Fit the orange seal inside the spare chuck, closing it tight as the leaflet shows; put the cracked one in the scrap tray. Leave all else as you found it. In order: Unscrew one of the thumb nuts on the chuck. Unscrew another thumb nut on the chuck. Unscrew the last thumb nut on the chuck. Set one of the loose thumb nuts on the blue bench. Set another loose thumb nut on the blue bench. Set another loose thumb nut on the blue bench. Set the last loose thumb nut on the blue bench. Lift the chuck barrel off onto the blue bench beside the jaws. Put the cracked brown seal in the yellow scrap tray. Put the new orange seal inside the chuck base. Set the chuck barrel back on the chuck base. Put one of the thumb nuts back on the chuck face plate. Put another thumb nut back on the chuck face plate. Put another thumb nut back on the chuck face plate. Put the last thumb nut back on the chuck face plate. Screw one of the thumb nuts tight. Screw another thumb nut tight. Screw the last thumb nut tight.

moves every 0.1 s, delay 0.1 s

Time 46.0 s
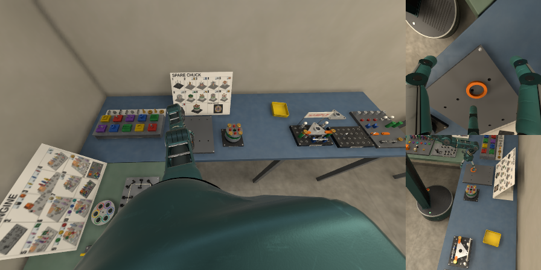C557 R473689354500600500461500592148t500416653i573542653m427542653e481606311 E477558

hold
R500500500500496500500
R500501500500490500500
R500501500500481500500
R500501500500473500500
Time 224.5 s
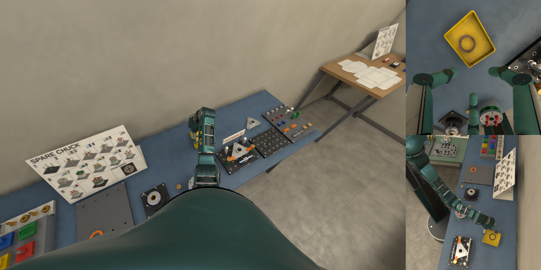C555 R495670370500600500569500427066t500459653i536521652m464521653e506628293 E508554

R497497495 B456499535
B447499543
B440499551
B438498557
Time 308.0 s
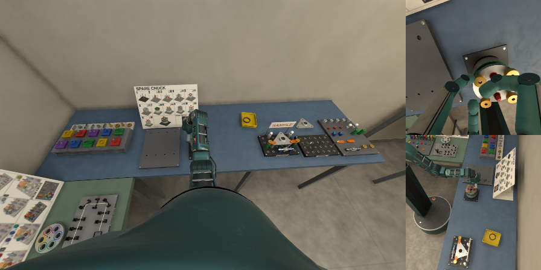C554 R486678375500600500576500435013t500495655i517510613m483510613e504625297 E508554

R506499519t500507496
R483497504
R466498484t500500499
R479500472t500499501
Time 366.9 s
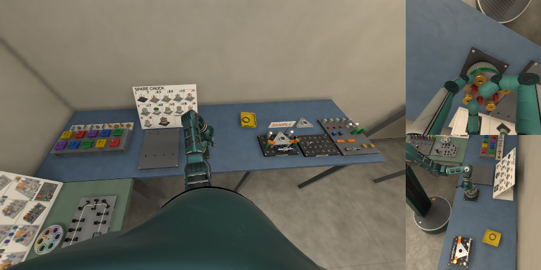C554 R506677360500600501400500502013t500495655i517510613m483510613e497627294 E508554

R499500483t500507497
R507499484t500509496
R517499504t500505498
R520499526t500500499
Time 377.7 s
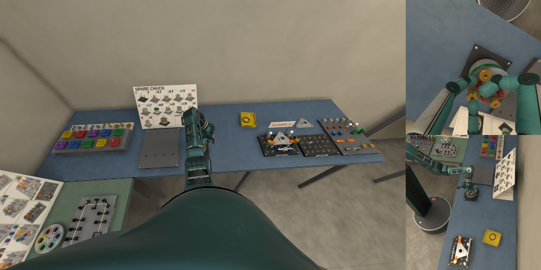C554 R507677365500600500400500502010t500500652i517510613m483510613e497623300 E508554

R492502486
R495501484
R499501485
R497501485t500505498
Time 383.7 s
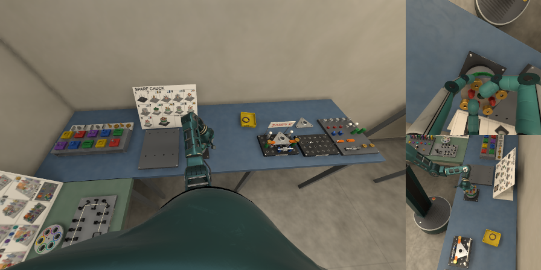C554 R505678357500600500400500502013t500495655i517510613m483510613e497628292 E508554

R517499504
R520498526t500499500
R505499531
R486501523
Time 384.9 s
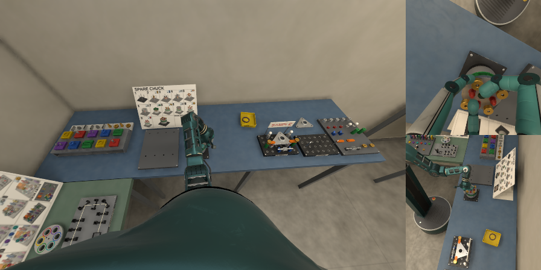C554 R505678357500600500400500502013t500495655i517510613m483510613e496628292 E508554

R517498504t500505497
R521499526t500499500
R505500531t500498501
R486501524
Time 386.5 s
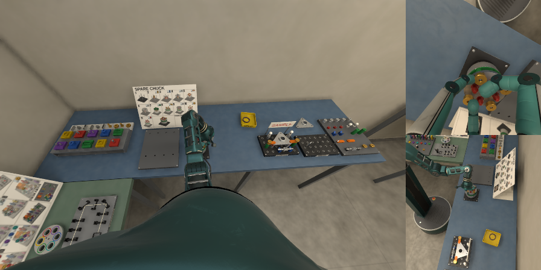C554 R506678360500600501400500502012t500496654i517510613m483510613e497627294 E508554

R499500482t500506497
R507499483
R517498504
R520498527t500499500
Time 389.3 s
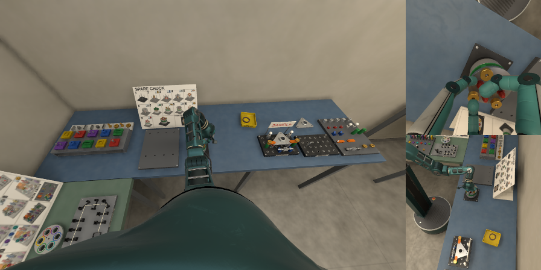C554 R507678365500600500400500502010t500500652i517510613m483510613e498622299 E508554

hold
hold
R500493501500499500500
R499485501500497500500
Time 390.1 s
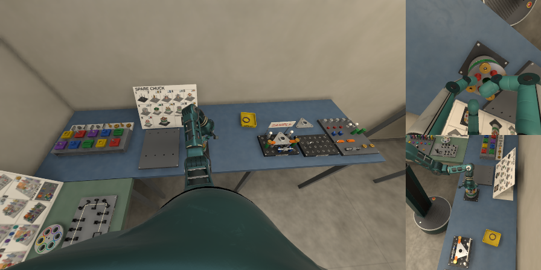C554 R505671367500600500401500484010t500500652i517510613m483510613e497622300 E508554

R487500523501466500500
R487503521501467500500
R490507516501473500500
R494510511501479501500
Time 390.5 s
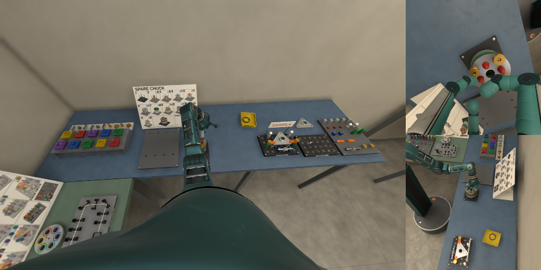C554 R500671376500600499421500438010t500500652i517510613m483510613e496621301 E508554

R498514506500488501500
R500515502
R500509500501500500500
hold
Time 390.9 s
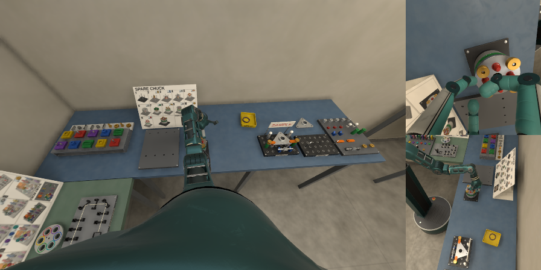C554 R498676380500600499435499424010t500500652i517510613m483510613e496621302 E508554

R499500499
hold
hold
hold
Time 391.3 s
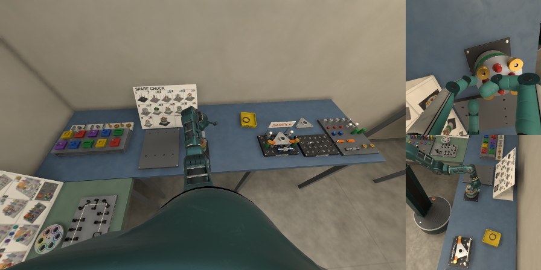C554 R498677380500600500435500424010t500500652i517510613m483510613e496621301 E508554

hold
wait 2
R505500493
R510501488
R512501490
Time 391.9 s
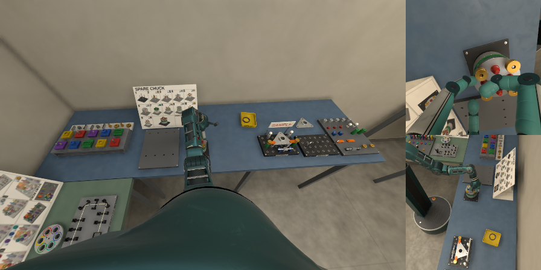C554 R500677378500600500435500424010t500500652i517510613m483510613e497622300 E508554

R515502492t500501500
R516502488t500503499
R514501485t500505498
R516500488t500507497
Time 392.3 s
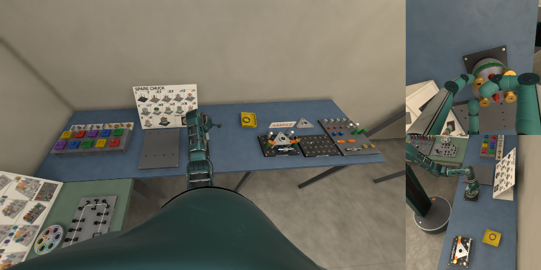C555 R505677375500600501435500424014t500494655i517510613m483510613e499625296 E508554

R517499498t500509496
R502499518t500504498
R484499532t500500499
R473499520t500498501
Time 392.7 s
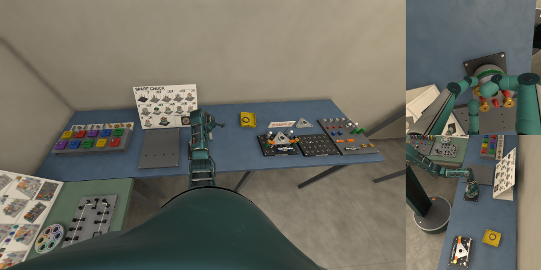C554 R507677379500600500435500424011t500502652i517510613m483510613e501625298 E508554

R472500497
R487501484
R503500484
R512500489
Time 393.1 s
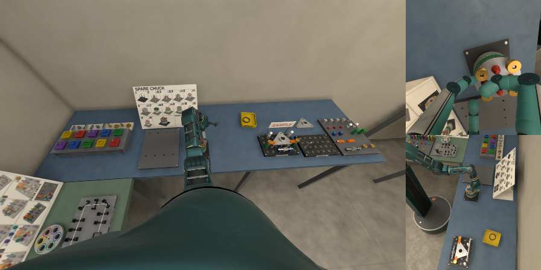C554 R500677378500600500435500424010t500500653i517510613m483510613e497622300 E508554

R516502493
R518503490t500504498
R515502485t500506497
R517500487t500507496
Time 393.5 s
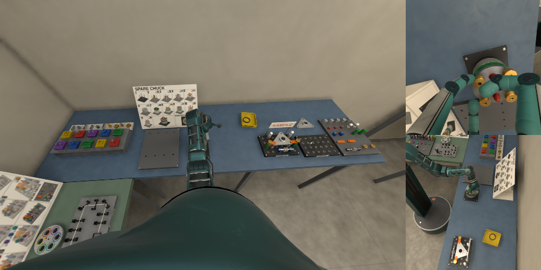C555 R504677375500600501435500424013t500495655i517510613m483510613e499625295 E508554

R517499496t500508495
R502498517t500503498
R484499532t500499501
R473500520
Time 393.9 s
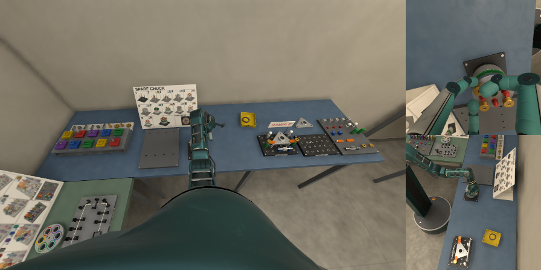C554 R507677379500600500435500424011t500502651i517510613m483510613e501625299 E508554

R473501497
R487500484
R504499483
R512501489
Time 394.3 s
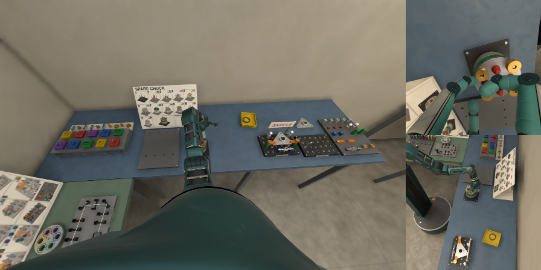C554 R500677378500600500435500424010t500500653i517510613m483510613e497622300 E508554

R516503493
R518503489t500503498
R517502484t500505497
R518500487t500507496
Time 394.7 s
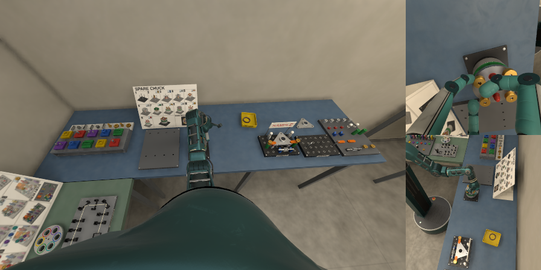C555 R505677375500600501435500424013t500494655i517510613m483510613e499625295 E508554

R517498497t500508496
R502498518t500503499
R484500532t500499501
R473500520
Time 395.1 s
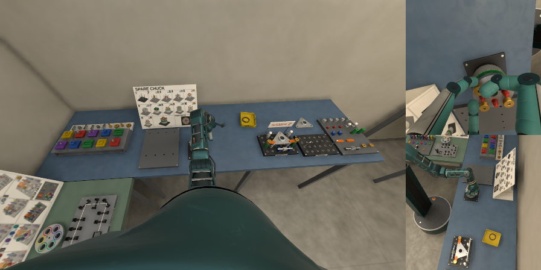C554 R508677379500600500435500424011t500502651i517510613m483510613e501625299 E508554

R472501497
R487500484
R503500483
R512500489
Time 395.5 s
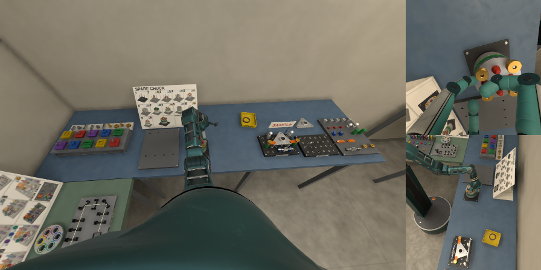C554 R500677378500600500435500424010t500500653i517510613m483510613e497622300 E508554

R516503493
R517503489
R515502485t500506497
R517500487t500508496
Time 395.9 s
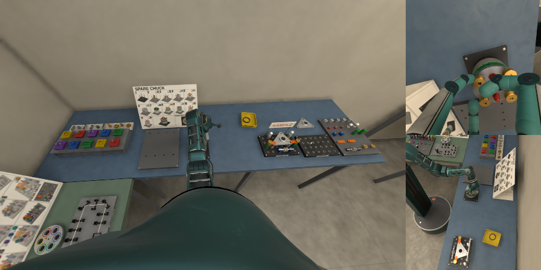C555 R504677375500600501435501424014t500494655i517510613m483510613e499625295 E508554

R518499496t500509496
R503498517t500503498
R484499533t500499501
R473500520t500497501
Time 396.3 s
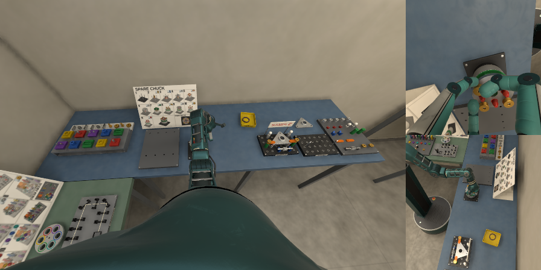C554 R508677379500600500435500424012t500503651i517510613m483510613e501625299 E508554

R471501498
R481500490
hold
R500499498
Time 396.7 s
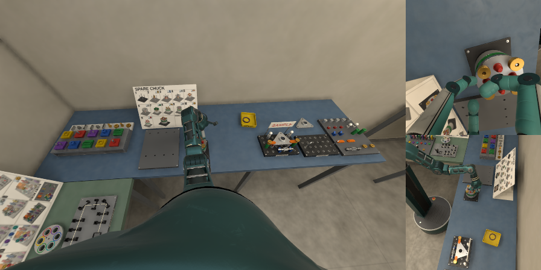C554 R498677380500600500435500424010t500500652i517510613m483510613e497621301 E508554

hold
hold
hold
hold
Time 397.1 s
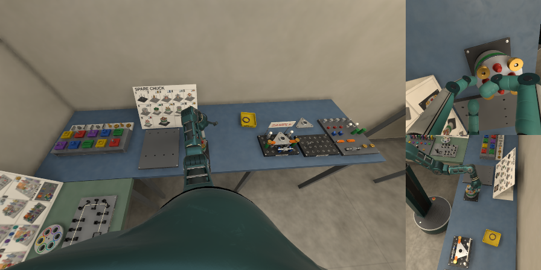C554 R498677379500600500435500424010t500500652i517510613m483510613e496621300 E508554

R499500499
hold
hold
hold
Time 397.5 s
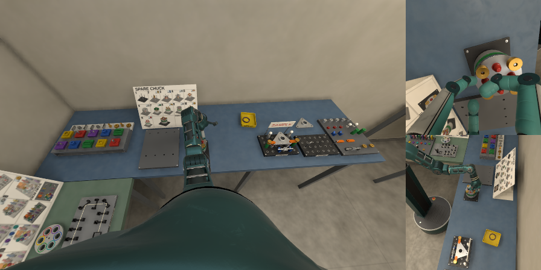C554 R498677380500600500435500424010t500500652i517510613m483510613e496621301 E508554

R506500494
R511501488
R513501489
R514501492t500501500
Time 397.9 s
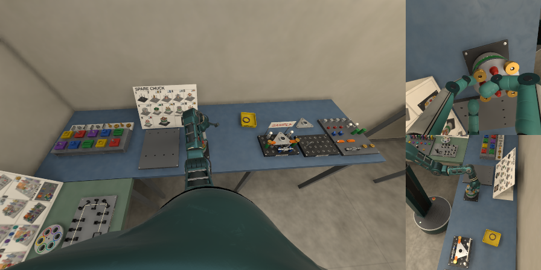C554 R500677377499600501435500424011t500498653i517510613m483510613e498624298 E508554

R515502489
R514502486t500506498
R517501489t500508496
R518499497t500509496
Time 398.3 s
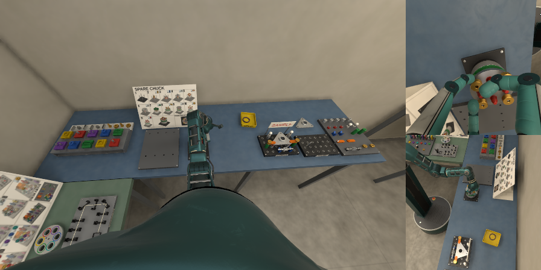C554 R505677374500600500435500424013t500496655i517510613m483510613e499626295 E508554

R503499517t500504498
R484499532t500499500
R473499519
R472500497t500498501
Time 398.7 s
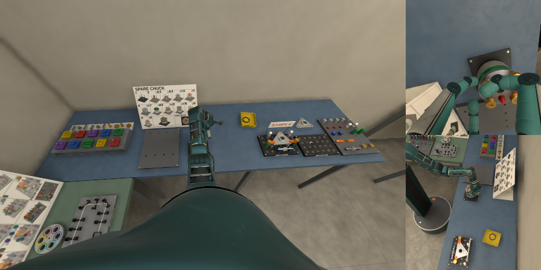C554 R505677382500600500435500424011t500501652i517510613m483510613e500621302 E508554

R487501484
R504500483
R512501488
R515503493
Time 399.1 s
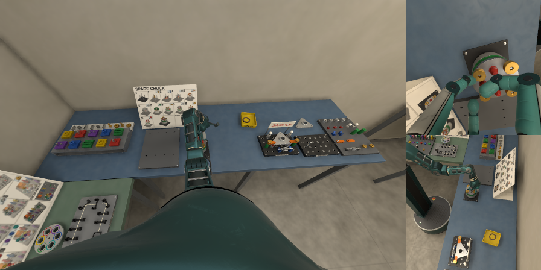C554 R500677378499600502435501424012t500497654i517510613m483510613e498624299 E508554

R516503490t500504498
R514502486t500506497
R517500488t500508496
R518499496t500509495
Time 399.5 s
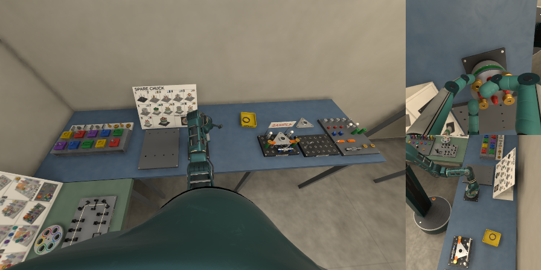C554 R505678374500600500435500424012t500496655i517510613m483510613e499626295 E508554

R503498517t500503498
R485499532t500499501
R473500520t500497502
R472501497t500498501
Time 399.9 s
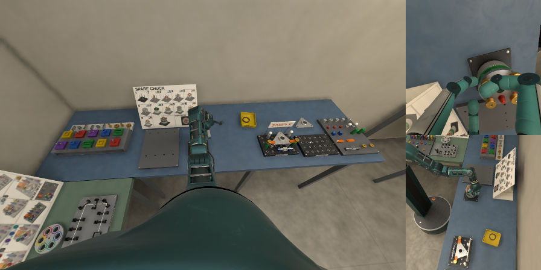C554 R505677382500600500435500424011t500501652i517510613m483510613e500621302 E508554

R487501484
R504499483
R512500488
R515502493
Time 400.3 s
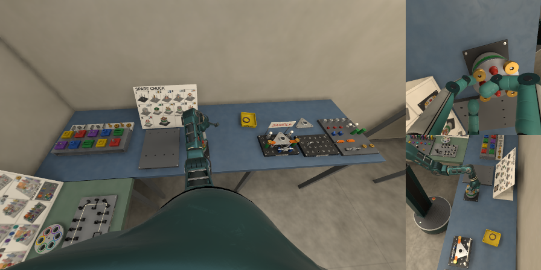C554 R500677378499600501435501424012t500497654i517510613m483510613e498624299 E508554

R516503490t500505498
R513502486t500506497
R516500488t500508496
R518499496t500509496
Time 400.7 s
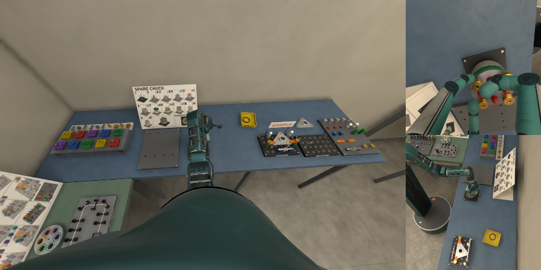C554 R505678374500600500435500424013t500496655i517510613m483510613e499626295 E508554

R504498517t500504498
R485499532t500499500
R473500520t500498501
R472501497t500498501
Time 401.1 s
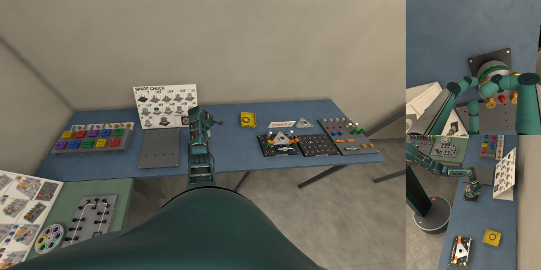C554 R505677382500600500435500424011t500502652i517510613m483510613e500621302 E508554

R487501484
R504499483
R512500488
R515502493
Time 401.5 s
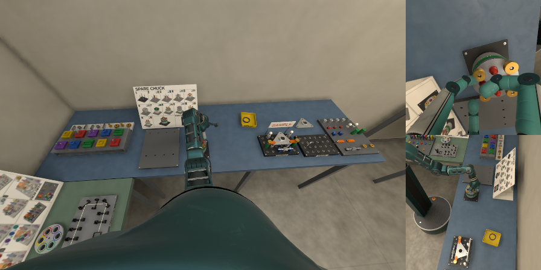C554 R500677378499600501435501424012t500497654i517510613m483510613e498624299 E508554

R516503490498501499500t500504498
R514502486t500506497
R518500487
R519499496t500508496
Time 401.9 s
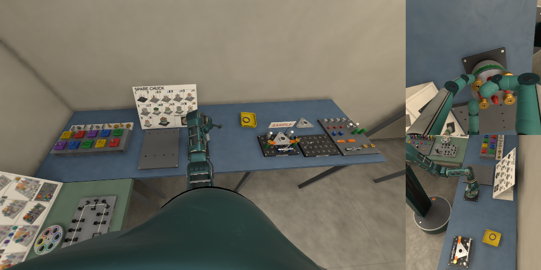C554 R505678374500600500434500425013t500496655i517510613m483510613e499626295 E508554

R503498517
R484499532t500499500
R473500520t500498501
R471501498
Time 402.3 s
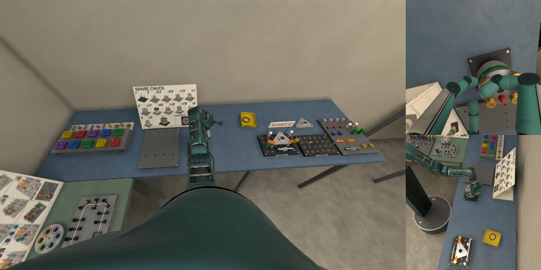C554 R504677382500600500434500425010t500501652i517510613m483510613e500621302 E508554

R482500490
R494498494
R500499498
hold
